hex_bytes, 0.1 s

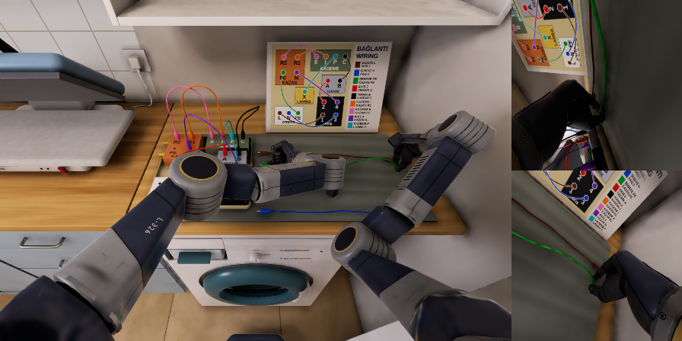R 414 491 461, 9 100 -1, 9 0 100, 1, tips 16 35 124, 16 57 126, 7 45 63, -10 43 56, -22 42 51. L 45 533 497, -77 61 19, -24 1 -97, 1, tips 14 -35 125, 16 -58 127, 6 -43 74, -10 -40 66, -21 -39 59. Base. Head 0 48. Camera 1454, 0 75 67, 100 0 0

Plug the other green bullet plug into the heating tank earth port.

800800800800800800FFF800800800800800800800800800800800800800800800800800800800800800FFF81A7847BF81E85B7C78008008008008007F380D80D7F3800800800800800
